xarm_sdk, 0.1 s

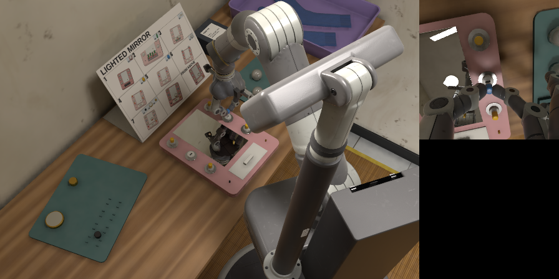R 560 68 77, 1 -8 -100, 34 -94 8, 6, tips 0 -16 175, 30 100 175, 0 14 177, -30 103 173. Base. Camera -357 431 1270, 55 -18 -81, -31 -95 0
arm.set_servo_cartesian([559.6, 68.4, 77.2, 175.4, 1.2, 19.9])
arm.set_gripper_position(34)
arm.move_thumb(0.0, -15.6, 174.9)
arm.move_index(30.3, 99.6, 174.8)
arm.move_middle(0.0, 13.8, 177.4)
arm.move_ring(-30.3, 102.9, 173.4)
base.move(0.0, 0.0, 0.0)

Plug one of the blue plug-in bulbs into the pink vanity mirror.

arm.set_servo_cartesian([559.7, 68.5, 68.1, 175.4, 1.0, 19.8])
arm.set_gripper_position(0)
arm.move_thumb(0.0, 5.6, 164.2)
arm.move_index(30.3, 99.3, 174.9)
arm.move_middle(0.0, -20.2, 159.4)
arm.move_ring(-30.3, 108.4, 169.5)
